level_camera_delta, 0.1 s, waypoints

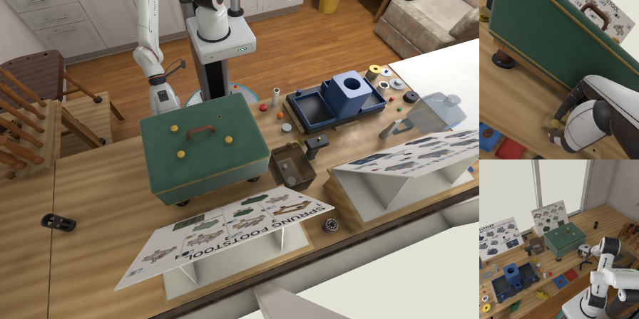R -267 764 555, 5 99 -11, 33 -12 -94, 7, tips 21 45 177, 22 85 178, 9 62 101, -14 57 90, -30 56 81. Base. Camera 798, -2 89 46, 100 2 0

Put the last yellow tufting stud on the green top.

R500498500500500500493t501505499i501494498m500500494r500501495l500502496 B500500500
